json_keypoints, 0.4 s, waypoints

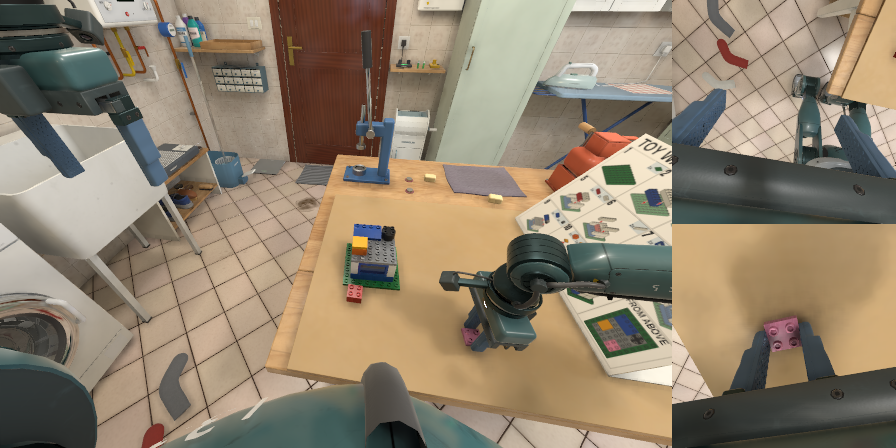R 358 -208 29, 1 0 -100, 100 7 1, 31. L 333 328 336, 0 0 -100, 0 -100 0, 110. Base. Camera 112 14 486, 74 12 -66, 16 -99 0
{"right": {"points": [357.3, -208.0, 148.8, 333.2, -209.5, 28.6, 383.8, -205.9, 29.1]}, "left": {"points": [333.2, 328.2, 456.1, 333.4, 263.2, 336.0, 333.3, 393.2, 336.1]}, "base": [0.0, 0.0, 0.000]}

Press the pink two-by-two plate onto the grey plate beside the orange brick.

{"right": {"points": [382.4, -171.2, 191.1, 373.6, -171.6, 71.0, 393.8, -170.2, 71.2]}, "left": {"points": [333.2, 328.2, 456.0, 333.4, 263.3, 336.0, 333.3, 393.3, 336.1]}, "base": [-0.1, 0.0, 0.000]}
